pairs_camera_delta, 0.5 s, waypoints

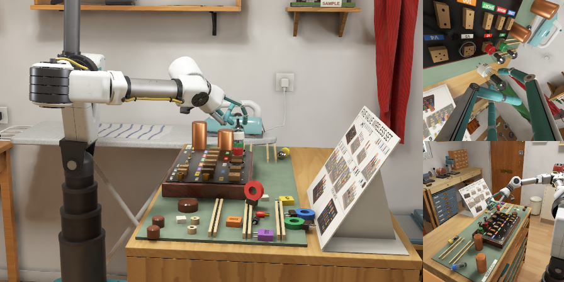R 75 -53 1685, 49 41 77, 23 -91 35, 53, tips 0 53 155, 21 6 204, -22 7 204. Base. Camera 527, 1 -97 -23

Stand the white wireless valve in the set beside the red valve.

position x=-1 y=+45 z=+8 rotation rx=+5.1 ry=+2.9 rz=+5.5 grip=-15 thumb thumb_x=+0 thumb_y=+0 thumb_z=+0 index index_x=-23 index_y=-4 index_z=-6 middle middle_x=+23 middle_y=-4 middle_z=-6 | base forward=+0 left=+0 turn_left=+0.0
